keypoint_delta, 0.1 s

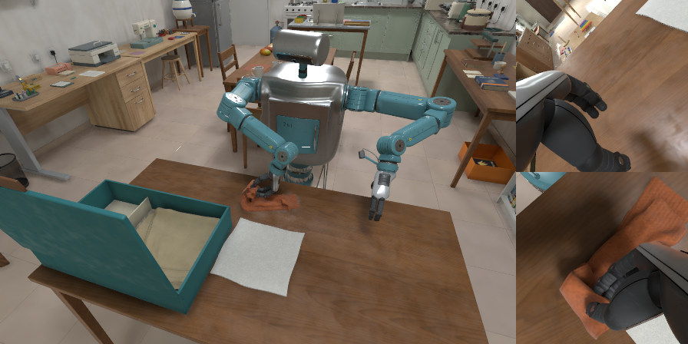R -31 726 858, -87 48 12, 47 88 -7, 6, tips 15 37 123, 21 57 124, 4 60 124. L 378 690 693, 0 100 0, 32 0 95, 64, tips 15 -7 124, 21 -86 125, 4 -86 126. Base. Camera 1592, -1 60 80, 100 2 0

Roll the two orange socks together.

R497498501515532497514518497t501511496i500493497m500497499 L499500500502500505499500496t500500500i500500500m500500500
